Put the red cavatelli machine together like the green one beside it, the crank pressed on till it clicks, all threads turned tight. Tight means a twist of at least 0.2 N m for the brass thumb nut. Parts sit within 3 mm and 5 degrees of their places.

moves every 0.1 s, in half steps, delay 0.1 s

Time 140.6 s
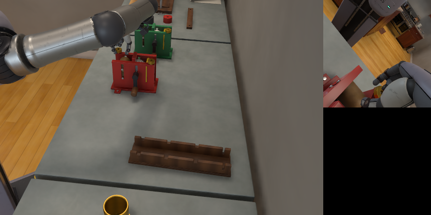C540 R466645501499600500400499506018t513519605i513562606m505537562r492533555e465591433

R439500559i499492499
R435500471t499500500i500495499
R463496404e518480393
R517496403e517496407
R557498443t510504500
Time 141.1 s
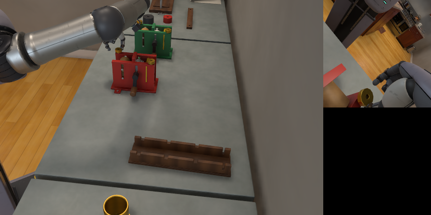C540 R459646503500600501400500506025t501511604i513560605m505537562r492533555e464589436

R559498527t511509500
R533500594t503503500i500501500
R475502599t500501500
R437498563i498494499
R435502473i499494499
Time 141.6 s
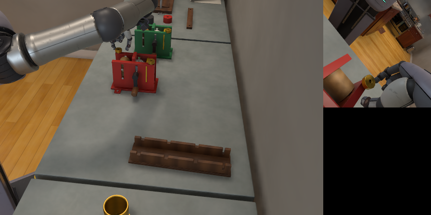C540 R464646509500600500400500506018t513519605i513563606m505537562r492533555e463592442

R463498404
R519496401i499500500
R555498441t511502501
R543498516t516509501
R514500577t504503500
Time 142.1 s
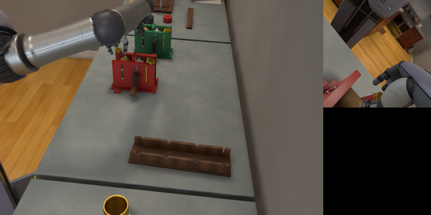C540 R464646498500600501400500506019t511517605i512560605m505537562r492533555e465589431

R487502563t500501500e493514556
R479500519i500497500
R485498485
hold
hold
